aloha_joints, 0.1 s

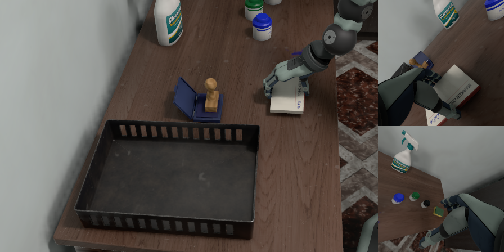R joints 147 -9 56 65 63 -33 -13, 550 35 1094, 0 0 -100, 100 0 0, 81, tips 13 -10 103, 18 89 104, 3 90 105, -11 90 102. L joints 138 -9 -3 139 20 29 59, 408 288 789, 8 -5 -100, -70 -71 -2, 73, tips 12 6 104, 17 -79 105, 3 -80 105, -10 -80 102. Torso joints 616. Camera -281 975 1607, 62 -37 -69, -57 -82 -8
[2.403, -0.159, -0.056, 2.427, 0.348, 0.504, 1.025, 0.91, 0.012, 0.006, 0.104, 0.017, -0.079, 0.105, 0.003, -0.080, 0.105, -0.010, -0.080, 0.102, 2.559, -0.160, 0.969, 1.140, 1.093, -0.571, -0.235, 1.00, 0.013, -0.010, 0.103, 0.018, 0.089, 0.104, 0.003, 0.090, 0.105, -0.011, 0.090, 0.102, 0.616]

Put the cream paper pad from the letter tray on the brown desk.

[2.398, -0.159, -0.056, 2.426, 0.349, 0.508, 1.027, 0.72, 0.012, -0.016, 0.107, 0.018, -0.066, 0.106, 0.003, -0.074, 0.105, -0.011, -0.077, 0.102, 2.559, -0.160, 0.970, 1.140, 1.094, -0.571, -0.235, 1.00, 0.013, -0.010, 0.103, 0.018, 0.089, 0.104, 0.003, 0.090, 0.105, -0.011, 0.090, 0.102, 0.616]
